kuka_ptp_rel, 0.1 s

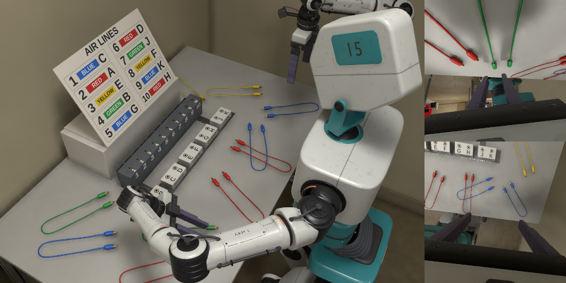R joints -4 122 38 114 -46 102 -139, 306 -316 304, 0 0 -100, 0 -100 0, 128. L joints 96 54 -114 82 -43 101 -126, 339 272 63, -66 -38 -64, 50 -87 0, 36. Torso joints 308. Base. Camera -19 857 1173, 34 -60 -72, -87 -50 1

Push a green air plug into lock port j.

L: PTP_REL {A1 -1.17, A2 -0.01, A3 -0.03, A4 0.48, A5 -0.36, A6 -1.24, A7 -0.21}
L: GRIP(22.8)
